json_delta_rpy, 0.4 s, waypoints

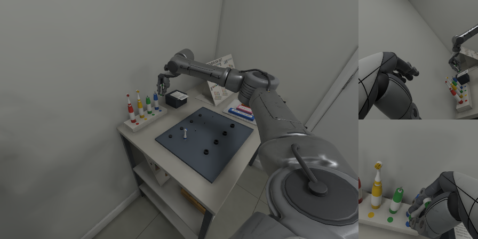R 806 -358 185, -2 24 -97, 100 9 1, 0, tips 17 41 133, 27 61 136, 7 53 133, -11 46 60. L 561 225 369, 42 -51 -75, -44 61 -66, 104, tips 9 10 133, 25 -112 135, 6 -113 135, -11 -113 131. Base. Head -32 37. Camera 130 -47 558, 67 -42 -61, -53 -85 0

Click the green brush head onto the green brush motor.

{"right": {"position": {"x": 50.0, "y": 49.3, "z": 18.8}, "rotation": {"roll": -0.4, "pitch": -0.7, "yaw": -17.8}, "thumb": {"thumb_x": 0.8, "thumb_y": 17.7, "thumb_z": -6.9}, "index": {"index_x": -4.9, "index_y": -16.6, "index_z": -6.9}, "middle": {"middle_x": 0.3, "middle_y": 0.0, "middle_z": 0.3}, "ring": {"ring_x": 0.0, "ring_y": -0.8, "ring_z": 0.6}}, "left": {"position": {"x": -0.2, "y": 0.4, "z": 0.0}, "rotation": {"roll": -0.1, "pitch": 0.0, "yaw": 0.0}, "thumb": {"thumb_x": 0.0, "thumb_y": -0.1, "thumb_z": 0.0}, "index": {"index_x": 0.0, "index_y": -0.1, "index_z": 0.0}, "middle": {"middle_x": 0.0, "middle_y": 0.1, "middle_z": 0.0}}, "base": {"forward": -0.1, "left": -0.1, "turn_left": 0.1}, "head": {"pan": 0.7, "tilt": -0.1}}
